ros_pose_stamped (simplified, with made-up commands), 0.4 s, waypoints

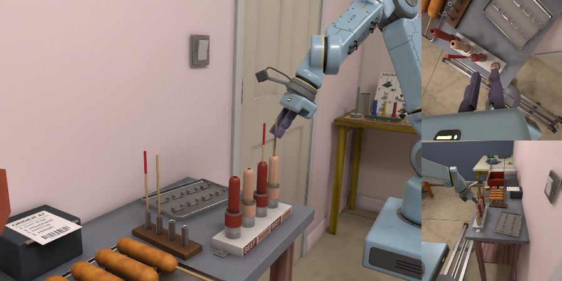R 376 324 205, 38 35 -86, 68 -74 0, 20. Base. Camera 36 1100 386, 54 -81 -24, -83 -56 1
pose: {position: {x: 0.3756, y: 0.3241, z: 0.2049}, orientation: {x: -0.897, y: -0.350, z: -0.250, w: 0.098}}
gripper: {position: 0.0200}
base: {forward: 0.0000, left: 0.0000, turn_left: 0.000}

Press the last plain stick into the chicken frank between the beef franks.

pose: {position: {x: 0.3667, y: 0.3055, z: 0.2303}, orientation: {x: -0.898, y: -0.348, z: -0.250, w: 0.098}}
base: {forward: 0.0000, left: 0.0001, turn_left: 0.000}
